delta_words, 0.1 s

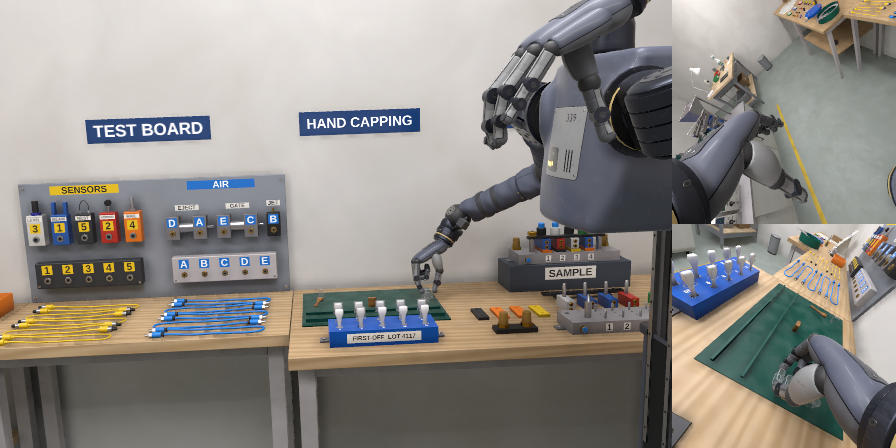R 239 464 1625, 3 97 -24, -99 0 -11, 8, tips 15 31 124, 15 64 126, 7 44 70, -9 40 61, -20 39 56. L 219 19 631, 0 100 0, 100 0 4, 96, tips 15 12 123, 21 -106 124, 4 -106 125, -13 -107 122, -28 -104 102. Base. Camera 505, -1 17 99, 100 4 0

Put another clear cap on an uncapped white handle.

R left 2 up 21 near 12 tipnear 1 close 8t501508497i501491498m500500497r500500497l500500498 L near 1 tipaway 0 B500500500
